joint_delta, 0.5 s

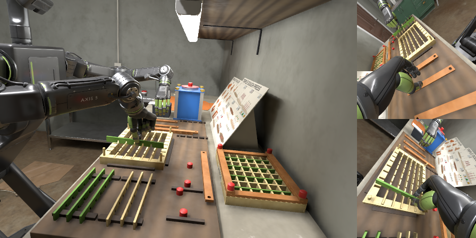R joints 81 47 -80 97 103 -60 -33, 489 -115 946, 2 3 -100, 22 98 3, 0, tips 15 38 124, 16 53 126, 6 45 63, -10 42 56, -22 42 51. L joints 68 56 -58 79 110 -87 -70, 491 299 936, 1 -1 -100, -1 100 -1, 17, tips 15 -31 124, 21 -63 126, 5 -63 126, -13 -63 121, -27 -66 109. Torso joints 391. Base. Camera 658 -793 1232, -6 96 -28, 99 8 7

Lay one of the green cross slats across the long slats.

R464460503455517493408500t501512496i502489496m500500500r500500500l501500500 L500501500500500500500499t500500500i500500500m500499500r500501500l500501500
